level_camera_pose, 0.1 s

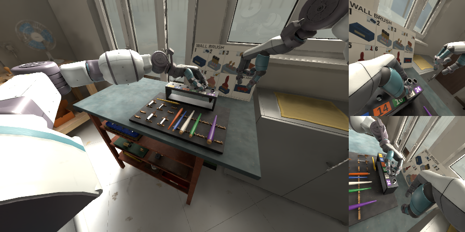R 294 202 461, -1 100 0, -34 0 94, 13, tips 22 34 153, 23 81 155, 8 55 93. L 147 268 552, 61 54 -59, -70 1 -71, 4, tips 22 -41 153, 24 -76 155, 9 -55 82. Camera 388, 0 64 77, 100 0 0
R574551365499600500466500594013t500500500i500500500m500500500 L537567388561554441430501429004t500500500i500500500m500500500

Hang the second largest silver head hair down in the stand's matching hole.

Lm500500501
